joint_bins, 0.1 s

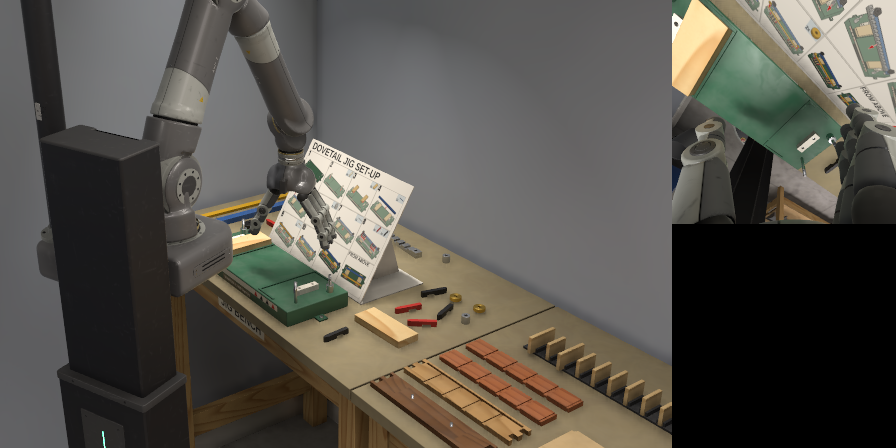R joints 1 22 -2 129 -6 33 60, 468 -15 147, 0 1 -100, 28 -96 -1, 152, tips 0 -93 176, 30 91 178, 0 91 178, -30 90 178. Torso joints 881. Base. Camera -1190 -1150 1053, 78 48 -40, 52 -85 0

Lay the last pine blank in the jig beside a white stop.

136 127 125 129 129 128 138 255 128 128 128 128 128 128 128 128 128 128 128 128 128 128 128 128
